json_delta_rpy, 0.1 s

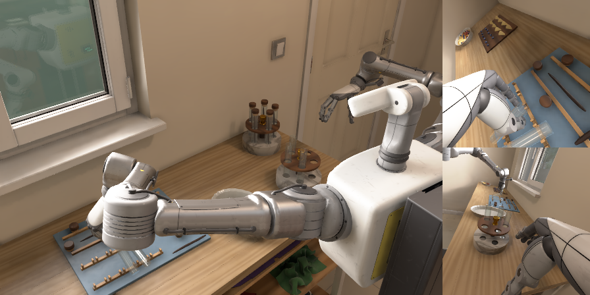R 559 -366 1025, -25 28 -93, 35 92 18, 104, tips 9 -10 133, 25 112 135, 6 113 135, -11 113 131. L 506 585 934, 4 -25 -97, 13 -96 25, 12, tips 15 -31 134, 17 -69 135, 7 -48 70, -11 -45 62. Base. Camera -424 741 1799, 73 -42 -54, -50 -86 -1

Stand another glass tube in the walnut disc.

{"left": {"position": {"x": -9.5, "y": -2.5, "z": 16.0}, "rotation": {"roll": 3.8, "pitch": 0.5, "yaw": 0.1}, "grip": 0.00}}
